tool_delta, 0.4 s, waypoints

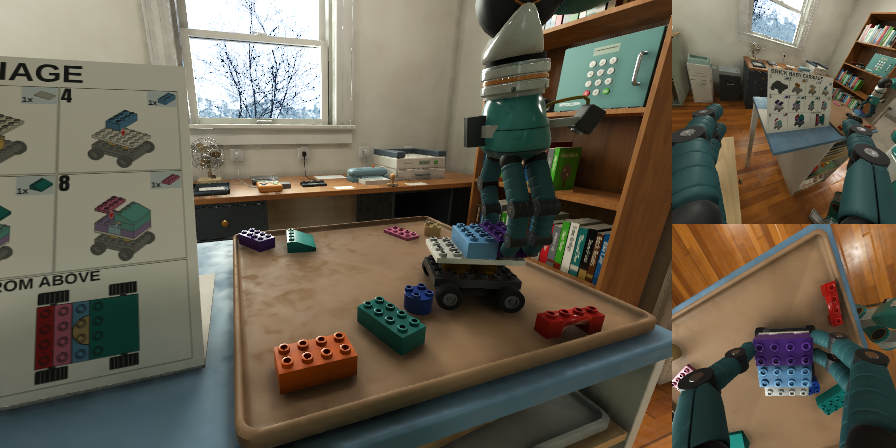R 198 112 339, 12 99 3, -8 4 -100, 58, tips 0 -39 145, 12 37 146, -12 37 146. L -543 -119 -197, 14 19 97, 97 -22 -10, 126, tips 0 75 145, 12 -74 147, -12 -74 147. Base. Head -45 17. Camera 1080, 0 29 96, 100 0 0

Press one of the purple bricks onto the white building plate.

R500500500500500500481t500509499i500494500m500494500 L500500500 B500500500
